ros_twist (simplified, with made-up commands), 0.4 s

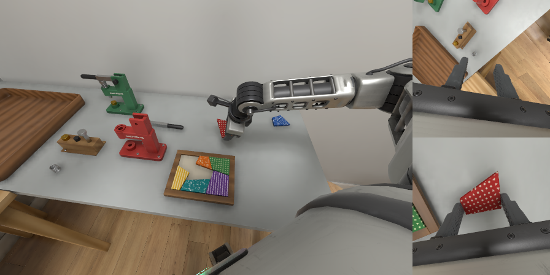R 442 -283 65, 41 -7 -91, 75 -55 38, 66. L 424 190 332, 37 -3 -93, -93 7 -37, 46. Base. Head -26 49. Camera 110 -34 478, 59 -29 -75, -44 -90 0

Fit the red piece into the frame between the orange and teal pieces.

right_twist: {linear: {x: -0.080, y: 0.126, z: 0.000}, angular: {x: -0.31, y: 0.44, z: 1.31}}
right_gripper: {position: 0.056}
left_twist: {linear: {x: 0.000, y: 0.000, z: 0.000}, angular: {x: 0.00, y: 0.00, z: 0.00}}
left_gripper: {position: 0.046}
cmd_vel: {linear: {x: 0.000, y: 0.000}, angular: {z: 0.000}}
head: {pan: 0.00, tilt: 0.00}
